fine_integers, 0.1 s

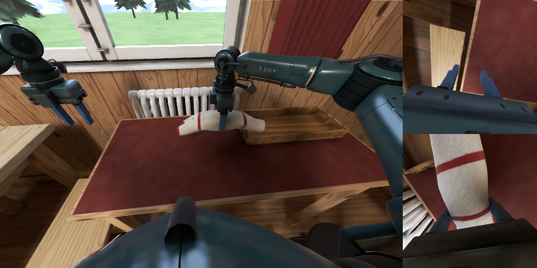R 514 -125 107, 0 0 -100, -100 9 0, 79. L 483 340 163, 0 1 -100, -3 -100 -1, 50. Base. Head -6 44. Camera 111 -9 427, 72 -7 -69, -10 -99 0
51360,-12453,10696,-21148,23215,-36,7948,48262,34029,16280,-31359,413,20,4973,0,0,0,-1037,7679

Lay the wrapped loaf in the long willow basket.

51615,-17783,10706,-21296,23161,-128,7767,48253,34038,16285,-31356,416,39,4973,-9,-3,0,-1039,7675
